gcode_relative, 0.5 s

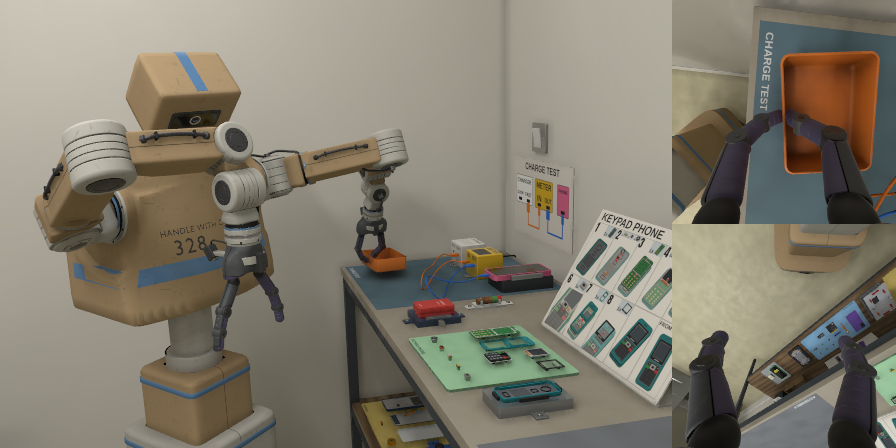R 368 -178 187, 0 0 -100, 0 100 0, 126, tips 0 -74 146, 0 74 147. L 36 680 58, -27 20 -94, 58 82 1, 0, tips 0 6 145, 0 -6 145. Base. Camera 1127 -938 581, -59 78 -21, 81 59 -5

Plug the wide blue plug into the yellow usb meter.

T1 G91 G1 X0.3 Y-0.5 Z-0.2
T2 G91 G1 X65.2 Y-82.9 Z-1.1 A0.0 B0.1 C-6.5 S0.0
